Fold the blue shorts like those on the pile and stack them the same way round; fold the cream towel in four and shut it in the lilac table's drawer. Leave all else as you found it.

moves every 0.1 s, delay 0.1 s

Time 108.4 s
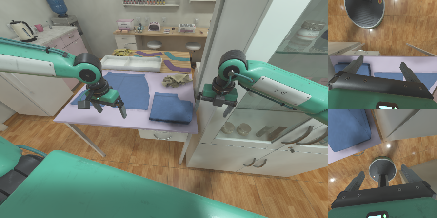C549 R550601331500600501596500472110e631566290 L443603333500600501404500527110e363515297 E515549

hold
hold
hold
E510498
E531494
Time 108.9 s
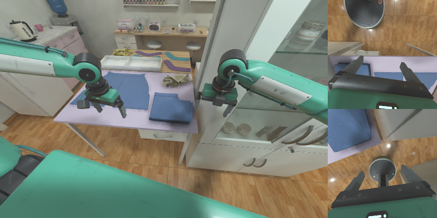C549 R550601331500600501596500472110e631566289 L443603333500600501404500527110e363515297 E516549

E554490
E564489
E551491
hold
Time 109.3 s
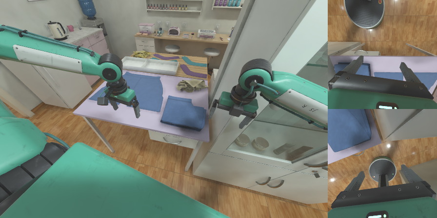C547 R569601318500600501588500453110e640566260 L466604342501600501411500546110e380516323 E528547

hold
hold
hold
hold
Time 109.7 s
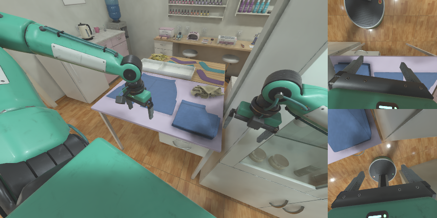C546 R575602313500600501585500447110e642567250 L473604344501600501415500552110e387516331 E531546

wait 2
B500503501
B499511503
B497521505
B496531507
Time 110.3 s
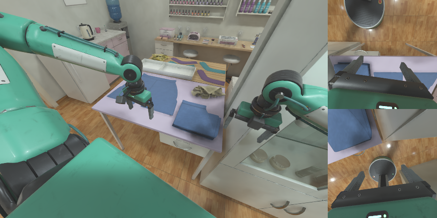C546 R575602313500600501585501447110e639567252 L473603344500600501415500552110e383516332 E531546

B495540509
B494548511
B493554513
R499499499 B493560515
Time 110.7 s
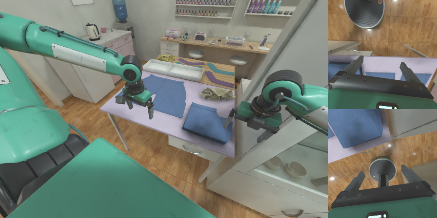C546 R575602313500600501585501447110e638567253 L473604344500600501415500552110e383516332 E531546

B492564516
B492567516
B491568516
B491568516
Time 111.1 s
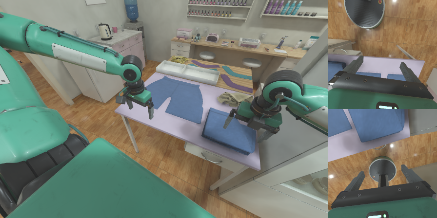C546 R575602313500600501585500447110e638567253 L473604344501600501415500552110e382516332 E531546

B492566516
B493562516
L502499498 B493557514
B493551512
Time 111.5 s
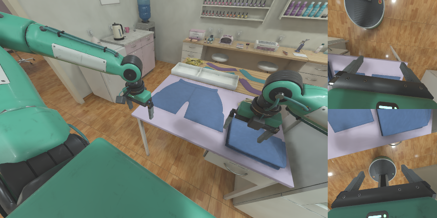C546 R576601313500600501585500447110e639567252 L474604343501600500415500552110e384516332 E532546

B494544511
B496536509
B497526506
B498516504
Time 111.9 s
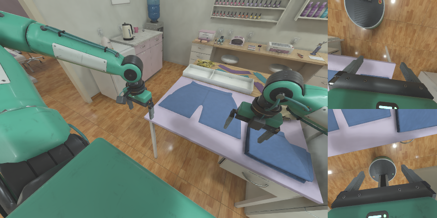C546 R576601313500600501585500447110e642567250 L474604343501600501415501552110e387515331 E532546

B500507502
B505504500
B512506500
B522512500
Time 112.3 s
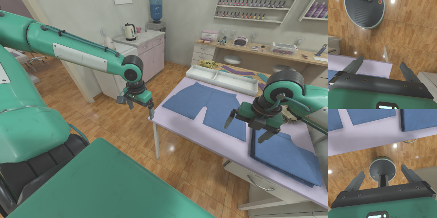C546 R576601313500600501585501447110e642567252 L474603344501600501415500552110e387515334 E532546

B531517500
B539522500
B545525500
B550528500
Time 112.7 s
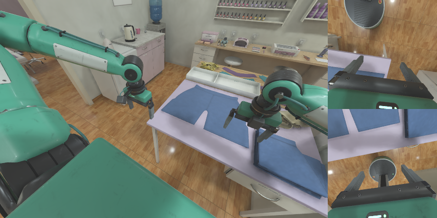C546 R576602313500600501585500447110e642567254 L474604344501600501415500552110e388516335 E532546

B554530500
B557531500
B558532500
B558532500
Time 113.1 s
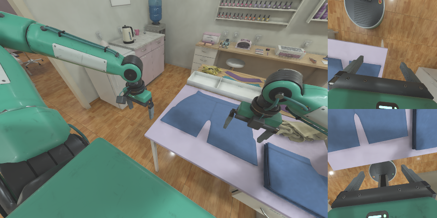C546 R575602313500600501585500447110e642567254 L474604344501600501415500552110e387516335 E532546

B556531500
B553529500
B548526500
B541523500
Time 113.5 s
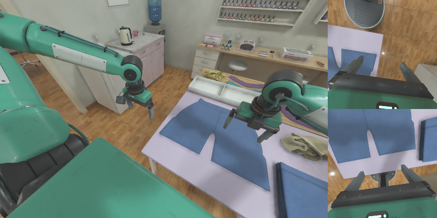C546 R575602313500600501585500447110e642566252 L473604343501600500415500552110e387516333 E532546

B534519500
B527515500
B518510500
B508505500
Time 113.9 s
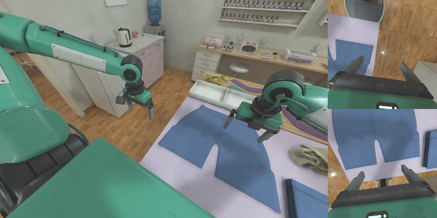C546 R575601312500600501585500447110e642566250 L473604343501600500415500552110e387516331 E532546

hold
hold
hold
hold
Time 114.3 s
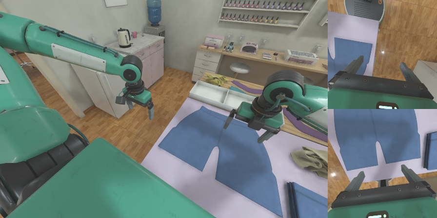C546 R575601313500600501585500447110e642567251 L474603343501600501415500552110e387516332 E532546

hold
hold
hold
hold
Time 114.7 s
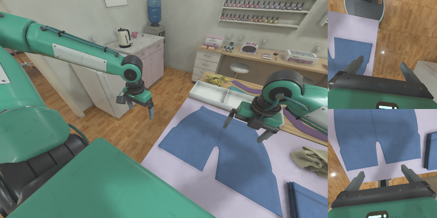C546 R575602313500600501585500447110e642567250 L474604343501600500415500552110e387516331 E532546

hold
hold
E488504
E462513
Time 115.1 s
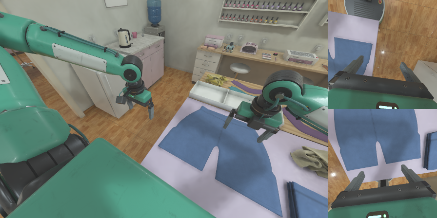C546 R575601313500600501585500447110e642567251 L473604343501600501415500552110e387516331 E531546

E429523
E405531
E398533
E412529
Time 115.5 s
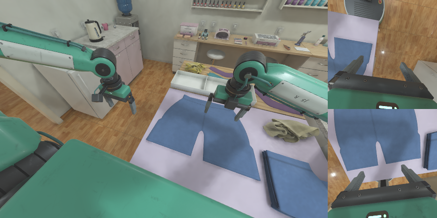C551 R548600332500600501597500474110e630565292 L442602332500600501403500525110e362514295 E515551

E443519
hold
hold
hold
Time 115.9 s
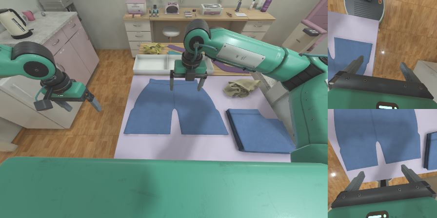C556 R522598342500600501600500499110e611563323 L419600316500600501400500501110e351512260 E500556

hold
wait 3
L500499500
L498499502501500499500
L495498505503500498500
